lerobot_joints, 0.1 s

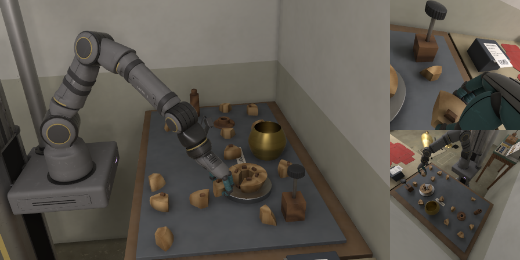R joints -7 26 -42 103 34 30 5, 506 -205 112, 7 28 -96, 62 -76 -18, 30, tips 13 17 105, 18 60 106, 3 59 105. Torso joints 459. Base. Camera 427 -1000 694, 2 89 -46, 100 -5 -5
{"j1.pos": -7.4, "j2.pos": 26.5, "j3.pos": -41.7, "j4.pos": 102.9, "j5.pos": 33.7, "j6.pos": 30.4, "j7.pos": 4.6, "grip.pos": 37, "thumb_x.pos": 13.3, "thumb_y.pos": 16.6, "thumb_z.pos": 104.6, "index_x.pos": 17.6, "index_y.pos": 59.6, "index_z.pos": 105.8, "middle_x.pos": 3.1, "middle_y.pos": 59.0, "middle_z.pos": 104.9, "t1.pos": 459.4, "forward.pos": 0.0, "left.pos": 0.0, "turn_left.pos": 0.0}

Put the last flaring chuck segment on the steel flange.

{"j1.pos": -13.8, "j2.pos": 27.8, "j3.pos": -46.8, "j4.pos": 103.4, "j5.pos": 30.6, "j6.pos": 30.0, "j7.pos": 15.5, "grip.pos": 19, "thumb_x.pos": 14.5, "thumb_y.pos": 28.4, "thumb_z.pos": 102.6, "index_x.pos": 17.6, "index_y.pos": 52.0, "index_z.pos": 103.8, "middle_x.pos": 3.3, "middle_y.pos": 55.6, "middle_z.pos": 103.9, "t1.pos": 459.4, "forward.pos": 0.0, "left.pos": 0.1, "turn_left.pos": 0.0}
